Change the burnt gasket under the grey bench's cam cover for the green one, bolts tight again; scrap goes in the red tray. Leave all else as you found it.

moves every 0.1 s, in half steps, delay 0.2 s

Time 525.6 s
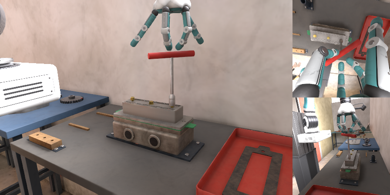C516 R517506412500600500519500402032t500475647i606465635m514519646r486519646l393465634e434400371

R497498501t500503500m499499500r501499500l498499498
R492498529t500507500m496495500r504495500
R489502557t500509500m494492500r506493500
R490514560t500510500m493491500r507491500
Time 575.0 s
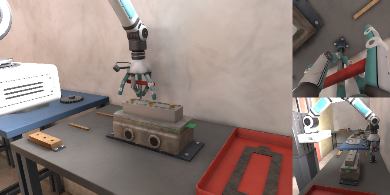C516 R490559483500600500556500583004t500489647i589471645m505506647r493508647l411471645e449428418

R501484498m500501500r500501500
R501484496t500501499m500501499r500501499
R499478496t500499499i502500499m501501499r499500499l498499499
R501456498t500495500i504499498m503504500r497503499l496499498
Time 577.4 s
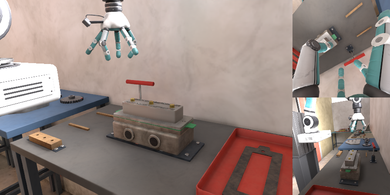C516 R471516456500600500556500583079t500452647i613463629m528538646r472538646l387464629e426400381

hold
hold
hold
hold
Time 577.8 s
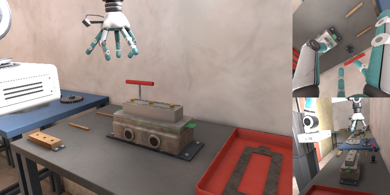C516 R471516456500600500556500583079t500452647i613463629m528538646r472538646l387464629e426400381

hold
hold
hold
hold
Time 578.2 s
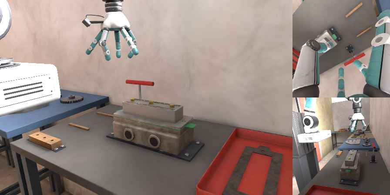C516 R471516456500600500556500583079t500452647i613463629m528538646r472538646l387464629e426400381

hold
hold
hold
hold
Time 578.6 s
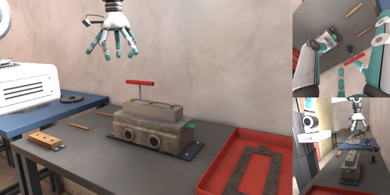C516 R471516456500600500556500583079t500452647i613463629m528538646r472538646l387464629e426400381

done
